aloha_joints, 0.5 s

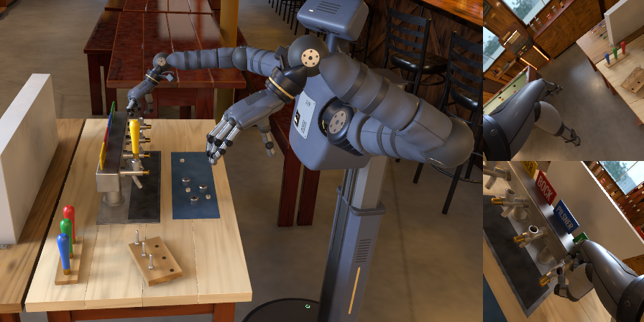R joints 67 72 -72 64 109 -53 -42, 574 -545 191, 0 -1 -100, 91 40 0, 14, tips 17 26 107, 17 68 107, 7 43 74, -10 41 66, -21 39 59. L joints 27 111 6 107 109 -80 18, 403 440 528, 0 0 -100, -100 0 0, 96, tips 15 12 123, 21 -106 124, 4 -106 125, -13 -107 122, -28 -104 102. Torso joints 769. Base. Camera 609 1285 969, -21 -86 -47, -98 20 6
[0.478, 1.934, 0.105, 1.866, 1.895, -1.401, 0.318, 1.00, 0.015, 0.012, 0.123, 0.021, -0.106, 0.124, 0.004, -0.106, 0.125, -0.013, -0.107, 0.122, -0.028, -0.104, 0.102, 1.168, 1.259, -1.263, 1.123, 1.905, -0.919, -0.731, 0.15, 0.017, 0.026, 0.107, 0.017, 0.068, 0.107, 0.007, 0.043, 0.074, -0.010, 0.041, 0.066, -0.021, 0.039, 0.059, 0.769, 0.000, 0.000, 0.000]

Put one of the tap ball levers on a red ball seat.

[0.478, 1.934, 0.105, 1.866, 1.895, -1.401, 0.318, 1.00, 0.015, 0.012, 0.123, 0.021, -0.106, 0.124, 0.004, -0.106, 0.125, -0.013, -0.107, 0.122, -0.028, -0.104, 0.102, 1.180, 1.262, -1.258, 1.128, 1.895, -0.935, -0.719, 0.16, 0.017, 0.025, 0.108, 0.016, 0.069, 0.110, 0.007, 0.043, 0.073, -0.010, 0.041, 0.065, -0.021, 0.040, 0.059, 0.769, 0.000, 0.000, 0.000]
